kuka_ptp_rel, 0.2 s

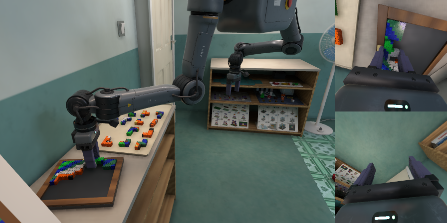R joints -18 43 0 107 -82 -50 96, 266 -379 29, 0 0 -100, 0 100 0, 94. L joints 3 3 72 91 -24 -96 1, 207 624 44, 0 0 -100, -75 66 0, 40. Torso joints 502. Base. Camera -403 839 481, 67 -62 -40, -69 -72 -2

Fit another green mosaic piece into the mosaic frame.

R: PTP_REL {A1 -0.05, A2 0.02, A3 0.03, A4 0.01, A5 0.01, A6 0.02, A7 -0.02}
L: PTP_REL {A1 -0.41, A2 -0.08, A3 -0.40, A4 -0.66, A5 0.16, A6 0.92, A7 0.27}
L: GRIP(29.3)
